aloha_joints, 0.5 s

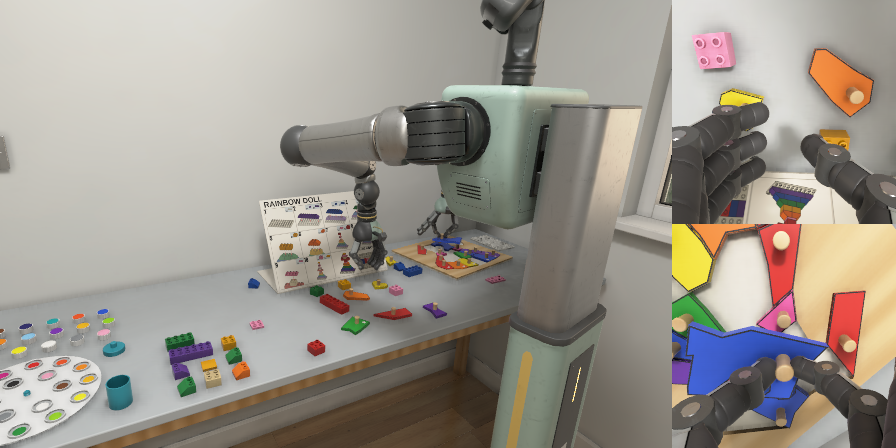R joints 85 63 -108 89 -65 -1 71, 512 -435 92, 4 4 -100, 72 69 6, 7, tips 0 -13 145, 23 88 141, 0 12 147, -23 87 141. L joints 82 15 -104 96 -72 -8 65, 460 12 93, -2 -6 -100, 25 96 -6, 24, tips 0 22 145, 23 -20 146, 0 -20 147, -23 -20 147. Torso joints 782. Base. Camera -432 877 608, 74 -61 -30, -63 -78 3
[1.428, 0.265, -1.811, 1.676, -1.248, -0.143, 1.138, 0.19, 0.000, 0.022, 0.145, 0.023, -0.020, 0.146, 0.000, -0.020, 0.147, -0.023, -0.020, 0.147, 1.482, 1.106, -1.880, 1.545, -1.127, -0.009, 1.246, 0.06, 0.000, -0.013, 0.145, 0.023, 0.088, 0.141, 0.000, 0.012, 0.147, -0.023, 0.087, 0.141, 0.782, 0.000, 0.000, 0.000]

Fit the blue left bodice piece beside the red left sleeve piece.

[1.428, 0.262, -1.812, 1.672, -1.249, -0.142, 1.137, 0.19, 0.000, 0.021, 0.145, 0.023, -0.020, 0.146, 0.000, -0.020, 0.147, -0.023, -0.019, 0.146, 1.481, 1.106, -1.880, 1.543, -1.126, -0.008, 1.244, 0.00, 0.000, -0.006, 0.143, 0.023, 0.091, 0.139, 0.000, 0.001, 0.143, -0.023, 0.091, 0.138, 0.782, -0.014, -0.002, 0.088]
